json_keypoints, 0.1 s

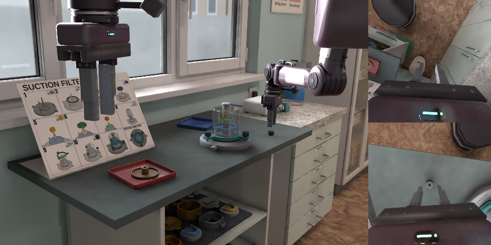R 301 -572 54, 0 0 -100, 14 99 0, 36. L 400 495 319, 0 0 -100, 0 100 0, 30. Base. Camera 92 948 438, 35 -90 -25, -93 -37 1
{"right": {"points": [301.0, -572.1, 173.9, 296.9, -599.8, 53.9, 304.5, -544.6, 53.8]}, "left": {"points": [400.4, 495.3, 438.7, 400.3, 520.5, 318.7, 400.2, 470.2, 318.7]}, "base": [0.0, 0.0, 0.000]}

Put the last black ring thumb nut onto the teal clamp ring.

{"right": {"points": [300.0, -572.3, 164.7, 295.9, -600.1, 44.7, 303.5, -544.9, 44.6]}, "left": {"points": [400.4, 495.2, 438.7, 400.3, 520.5, 318.7, 400.2, 470.1, 318.7]}, "base": [-0.1, 0.0, 0.000]}
